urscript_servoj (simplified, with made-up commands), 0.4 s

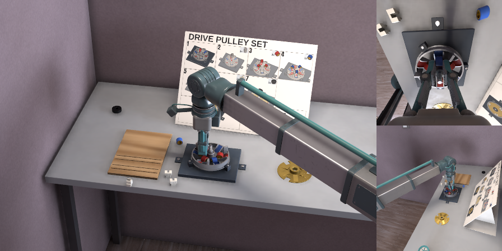R joints 35 94 185 176 0 -93 -37, 718 -475 59, 0 0 -100, 3 -100 0, 14. Torso joints 525. Base. Camera 457 972 1185, 17 -80 -58, -98 -20 0
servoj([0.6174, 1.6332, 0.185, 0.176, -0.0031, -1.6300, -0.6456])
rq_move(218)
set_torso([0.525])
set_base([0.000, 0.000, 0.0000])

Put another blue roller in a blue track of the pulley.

rq_move(178)
set_base([0.000, 0.000, -0.0001])
